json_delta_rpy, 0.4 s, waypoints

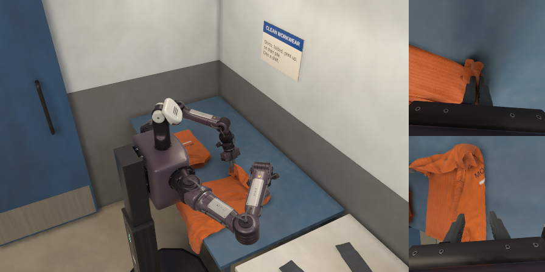R 412 -221 989, 11 40 -91, 14 -91 -39, 44. L 522 126 851, 6 -34 -94, 99 17 0, 4. Base. Camera -373 -1196 2237, 38 72 -58, 88 -48 -1

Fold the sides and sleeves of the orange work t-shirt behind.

{"right": {"position": {"x": -2.0, "y": 7.0, "z": 0.3}, "rotation": {"roll": -7.2, "pitch": 0.4, "yaw": 6.2}}, "left": {"position": {"x": -0.5, "y": 0.0, "z": -0.7}, "rotation": {"roll": 0.0, "pitch": 0.0, "yaw": -0.1}, "grip": 0.00}, "base": {"forward": -0.2, "left": 0.1, "turn_left": 0.0}}
